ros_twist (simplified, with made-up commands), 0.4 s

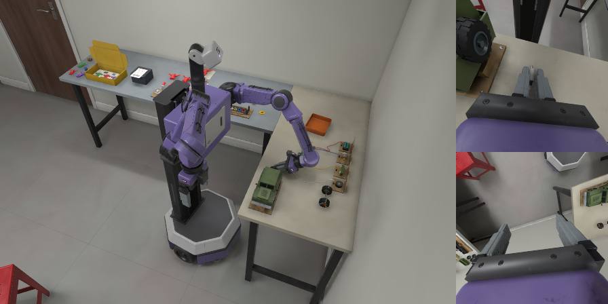R 354 -476 1262, 0 0 -100, 0 100 0, 94. L 419 166 799, -78 -18 -60, -22 98 0, 16. Base. Camera 785 -1008 2134, -35 61 -71, 87 50 0

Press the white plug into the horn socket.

right_twist: {linear: {x: 0.000, y: 0.000, z: 0.000}, angular: {x: 0.00, y: 0.00, z: 0.00}}
right_gripper: {position: 0.094}
left_twist: {linear: {x: 0.003, y: 0.004, z: 0.023}, angular: {x: 0.03, y: -0.13, z: -0.02}}
left_gripper: {position: 0.000}
cmd_vel: {linear: {x: 0.000, y: 0.000}, angular: {z: 0.000}}
